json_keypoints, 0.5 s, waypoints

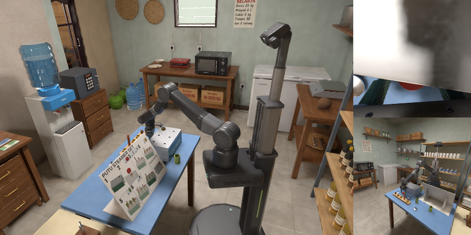R 516 -475 17, 0 0 -100, 15 99 0, 67. Base. Camera 368 1012 998, -3 -88 -47, -100 6 -4
{"arm": {"points": [516.2, -475.2, 137.0, 509.4, -518.0, 17.0, 522.4, -431.9, 17.1]}, "base": [0.0, 0.0, 0.000]}

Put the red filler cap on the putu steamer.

{"arm": {"points": [516.0, -475.2, 137.5, 511.8, -501.4, 17.5, 519.8, -448.6, 17.5]}, "base": [0.1, 0.3, -0.001]}
